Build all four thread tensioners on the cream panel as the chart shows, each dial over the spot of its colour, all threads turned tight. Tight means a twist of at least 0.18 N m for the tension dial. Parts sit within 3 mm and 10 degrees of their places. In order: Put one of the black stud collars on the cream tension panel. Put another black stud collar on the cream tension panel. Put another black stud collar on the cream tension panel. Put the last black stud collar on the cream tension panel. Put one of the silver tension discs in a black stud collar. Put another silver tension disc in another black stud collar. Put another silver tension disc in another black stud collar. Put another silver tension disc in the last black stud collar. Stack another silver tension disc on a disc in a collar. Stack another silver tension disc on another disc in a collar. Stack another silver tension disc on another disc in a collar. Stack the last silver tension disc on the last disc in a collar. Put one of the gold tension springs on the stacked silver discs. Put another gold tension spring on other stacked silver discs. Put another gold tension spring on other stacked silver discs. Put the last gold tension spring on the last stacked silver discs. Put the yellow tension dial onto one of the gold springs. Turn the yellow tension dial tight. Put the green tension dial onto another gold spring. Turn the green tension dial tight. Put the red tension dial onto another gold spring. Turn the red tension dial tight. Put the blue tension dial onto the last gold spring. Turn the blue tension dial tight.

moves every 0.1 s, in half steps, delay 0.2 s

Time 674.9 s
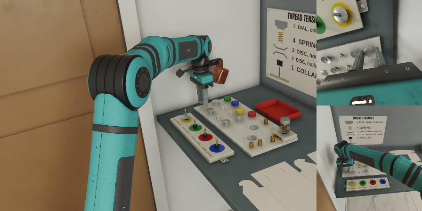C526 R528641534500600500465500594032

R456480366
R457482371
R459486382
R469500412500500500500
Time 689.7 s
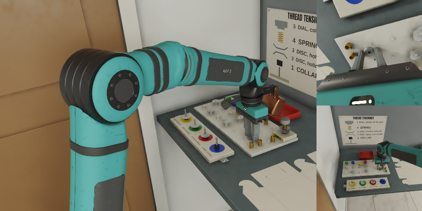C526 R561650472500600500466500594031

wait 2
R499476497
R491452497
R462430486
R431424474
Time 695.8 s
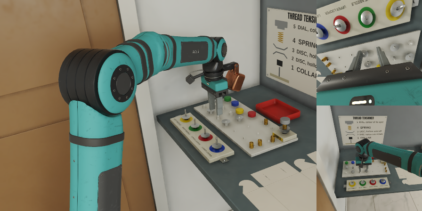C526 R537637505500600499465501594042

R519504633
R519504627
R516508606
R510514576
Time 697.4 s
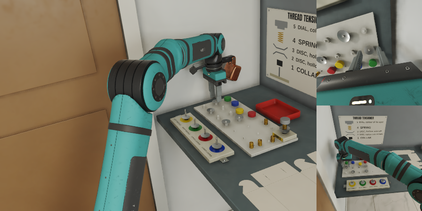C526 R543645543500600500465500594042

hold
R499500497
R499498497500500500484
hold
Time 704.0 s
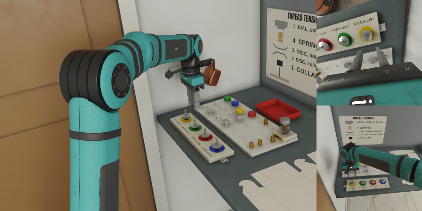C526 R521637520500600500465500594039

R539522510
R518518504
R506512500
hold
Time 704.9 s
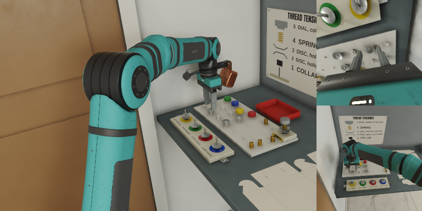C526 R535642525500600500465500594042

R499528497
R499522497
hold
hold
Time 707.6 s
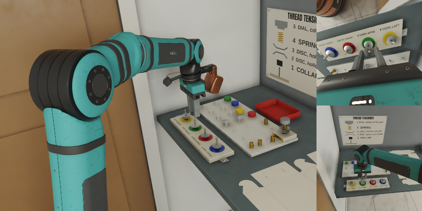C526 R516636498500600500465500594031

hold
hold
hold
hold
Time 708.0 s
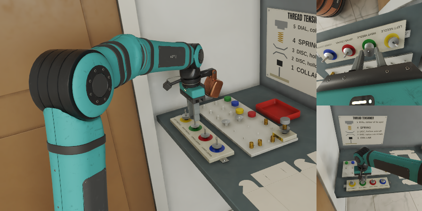C526 R516639498500600500465500594031

R497502497
R497508497
R499508497
R504504500
R502500501
R499500502
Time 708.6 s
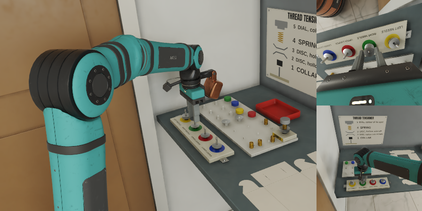C526 R516640498500600500465500594031

R499500497501500498500
R500502494
R500510496
R499518497
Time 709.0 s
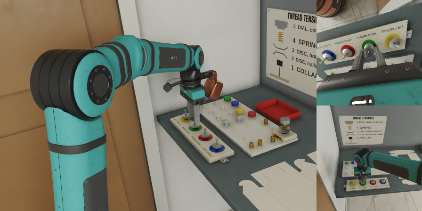C526 R516640498500600500465500594031

R498522499
R498520499
R499512497
hold
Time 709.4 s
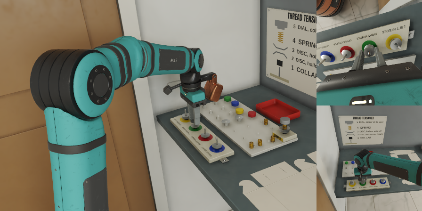C526 R516643498500600500465500594031

hold
hold
hold
R498498499500500500510
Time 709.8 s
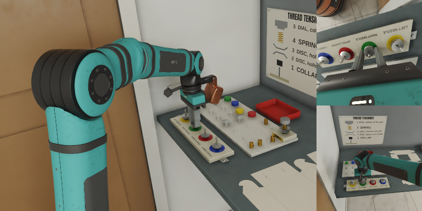C526 R516645498500600500465500594031

R498498499500500500508
hold
hold
hold
hold
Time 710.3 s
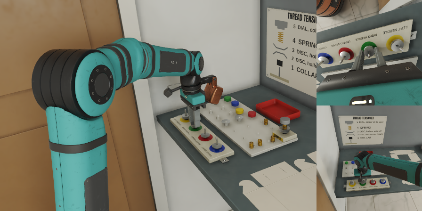C526 R516645498500600500465500594031

R499486497
R499464497
R511448498
R533442497
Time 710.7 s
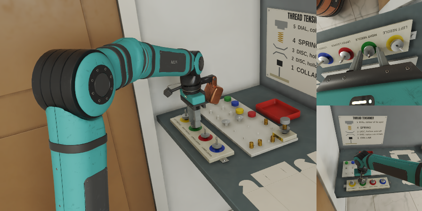C526 R516645498500600500465500594039

R565456498500500500503
R596480499
R617500501
R623512501
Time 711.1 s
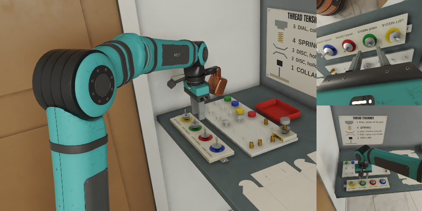C526 R522637498500600500465500594042

R607516499
R578520497
R546522498
R520518497
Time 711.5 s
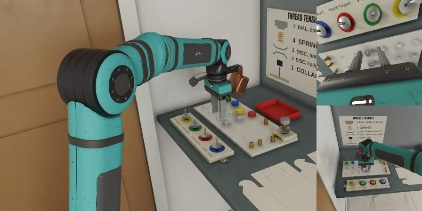C526 R541639499500600500465500594042

R507512498
hold
hold
hold
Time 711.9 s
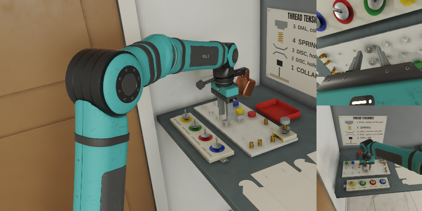C526 R545642499500600500465500594042

hold
R499510497
R499522497
R499528497
R499522497
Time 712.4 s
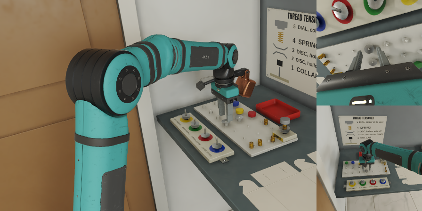C526 R545643499500600500465500594042

R499512497
hold
hold
R499498497500500500484
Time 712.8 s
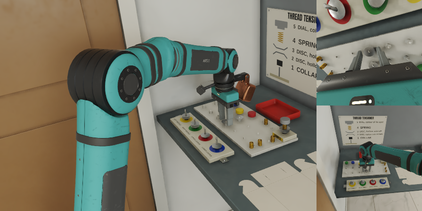C526 R545647499500600500465500594042

hold
hold
hold
hold
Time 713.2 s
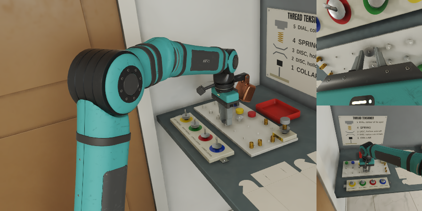C526 R545647498500600500465500594031

R501496498500500500494
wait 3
R497472497
R491446490
R466428470
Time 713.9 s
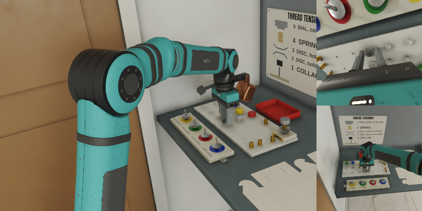C526 R545647499500600500465500594031

R437428445
R411442422
R399460409
R405482416
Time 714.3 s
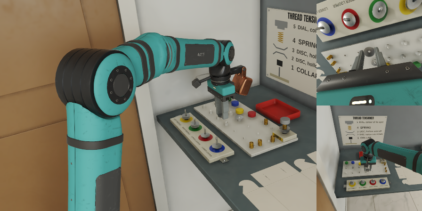C526 R539637494500600500465500594031

R423500431
R452516457
R476526478
R490524492
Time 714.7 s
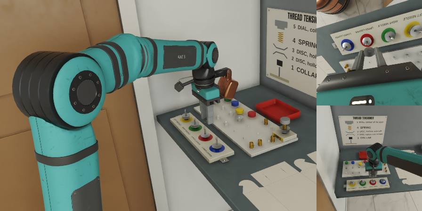C526 R525635481500600500465500594031

R497520497
hold
hold
hold
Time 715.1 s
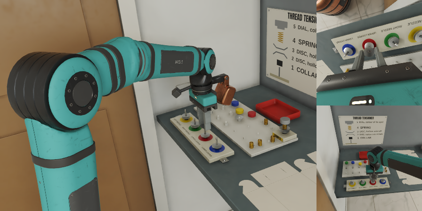C526 R523639480500600500465500594031

hold
R497502497
R495506496
R499508497
R502504501
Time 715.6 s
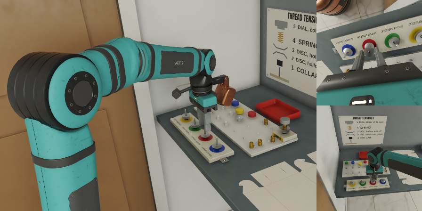C526 R523640480500600500465500594031

hold
R499500502
R499500497
R500500496
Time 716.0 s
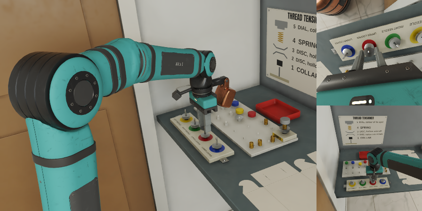C526 R523641480500600499465500594031

R500510496
R499518497
R499524497
R498522499
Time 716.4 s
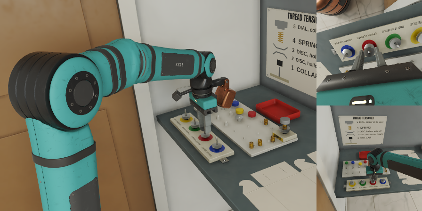C526 R523641480500600500465500594031

hold
hold
hold
hold
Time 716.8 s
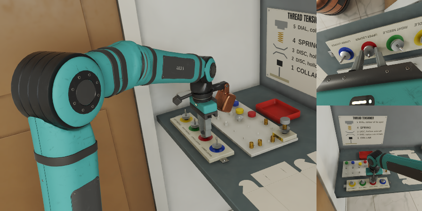C526 R523645480500600500465500594031

hold
R499498497502500501510
R499498497502500501508
hold
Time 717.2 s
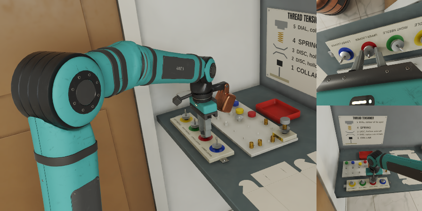C526 R523645480500600500465500594031

hold
hold
R499482497
R499460497
R512444507
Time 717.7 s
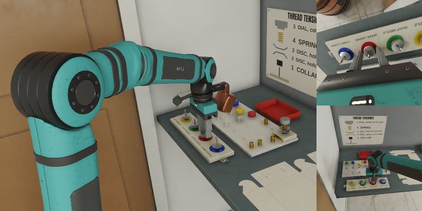C526 R523645480500600500465500594039

R531442520500500500503
R562458540
R587480558
R605498569
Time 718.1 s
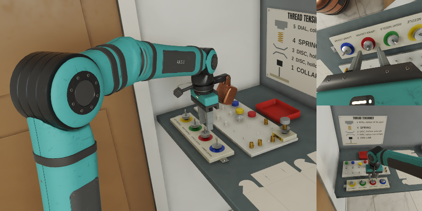C526 R527637483500600500465500594042

R613508576
R613510576501500498500
R611510573
R593512560
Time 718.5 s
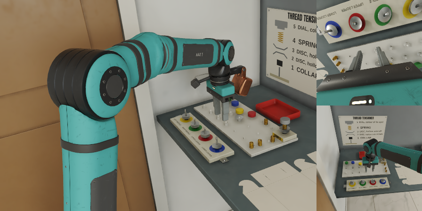C526 R542637493499600500465500594042

R567518544
R538520525
R517516511
R506510502
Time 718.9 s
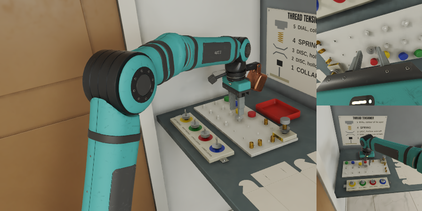C526 R556640502500600500465500594042

R502506501
hold
hold
hold
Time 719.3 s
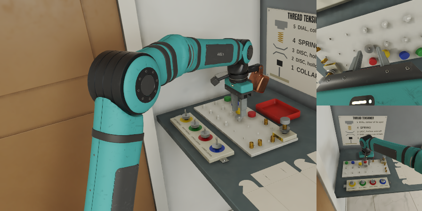C526 R558642504500600500465500594042

R499498497
R499510497
R497522497
R497526497
R498520499
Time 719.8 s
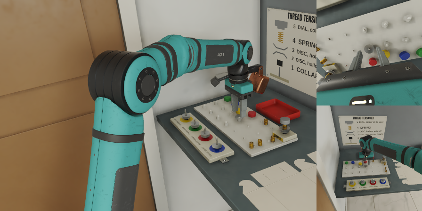C526 R558643504500600500465500594042

R498510499
hold
hold
R499496497500500500484
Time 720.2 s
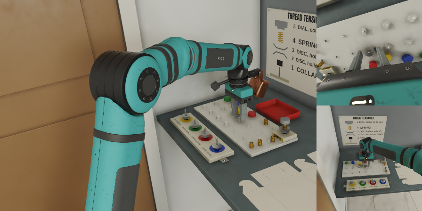C526 R558647504500600500465500594042

hold
hold
hold
hold
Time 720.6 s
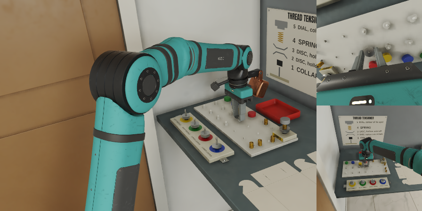C526 R558647504500600500465500594031

R499498497500500500494
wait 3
R499472497
R495448490
R477432464
R458434435
R437450404
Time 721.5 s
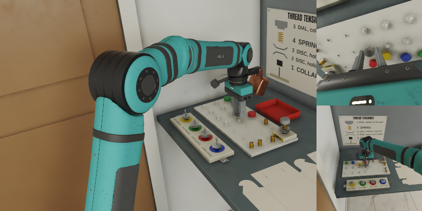C526 R557642502500600500465500594031

R426464388
R420476377
R417482373
R417484373
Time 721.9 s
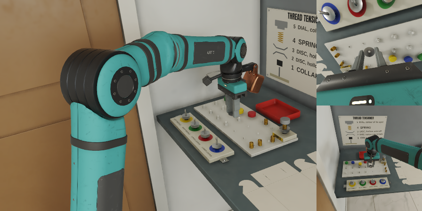C526 R548635489500600500465500594031

R419488378
R432498396
R448510421
R469522452
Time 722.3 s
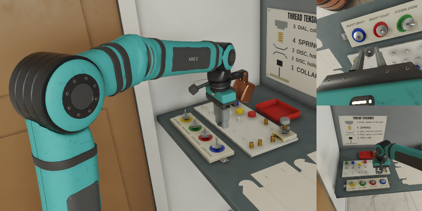C526 R534633468500600500465500594031

R484526475
R495524490
R498518495
hold
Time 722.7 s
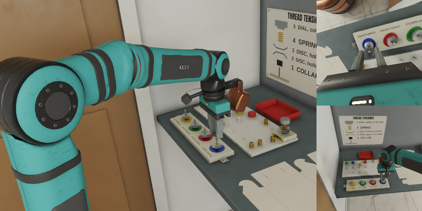C526 R530637462500600500465500594031

hold
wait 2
R499504497
R497508497
R501508498
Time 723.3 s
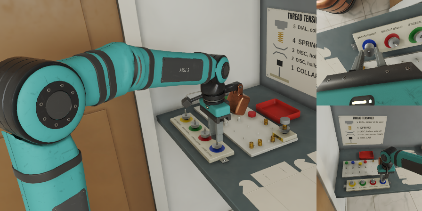C526 R530639462500600500465500594031

R502504501
hold
R499500502
R499500497
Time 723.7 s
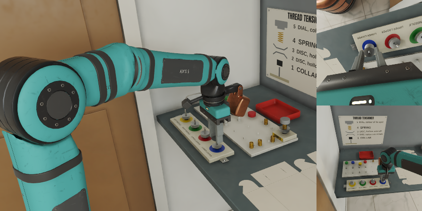C526 R530640462500600500465500594031

R500502496
R500510496
R499520497
R499524497
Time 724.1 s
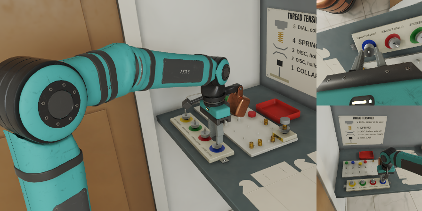C526 R530641462500600500465500594031

R498522499
hold
hold
hold
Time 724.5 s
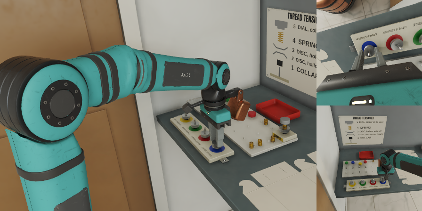C526 R530644462500600500465500594031

R499498497
hold
hold
hold
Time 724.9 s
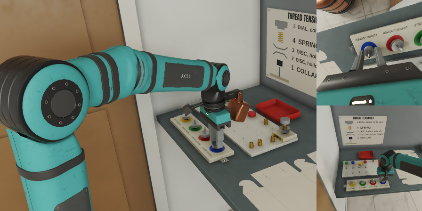C526 R530645462500600500465500594031

R499498497500500500510
R499498497500500500508
hold
hold
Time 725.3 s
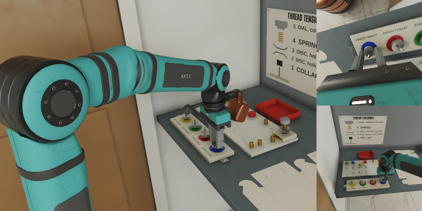C526 R530645462500600500465500594040

R499492497
R501472498
R505450498
R528442500
R558448500500500500483
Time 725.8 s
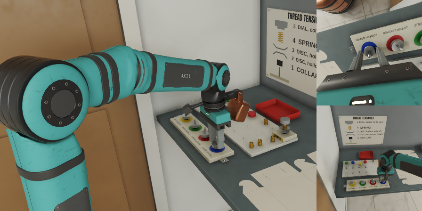C526 R530644462500600500465500594039

R595470503
R624488505
R641500505
R647506505
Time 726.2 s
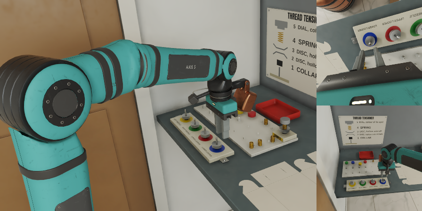C526 R537637462500600500465500594022

R645508505501500498500
R637510504
R610514502
R577520501
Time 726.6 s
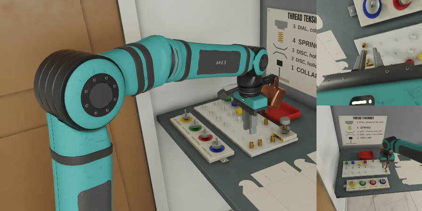C526 R563638463499600500465500594022

R541520498
R518516498
hold
R501502498
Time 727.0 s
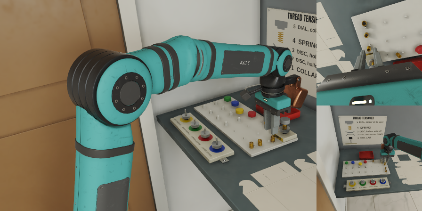C526 R575641464500600500465500594022

hold
hold
hold
R497510497506500485500
R497522497510500472500
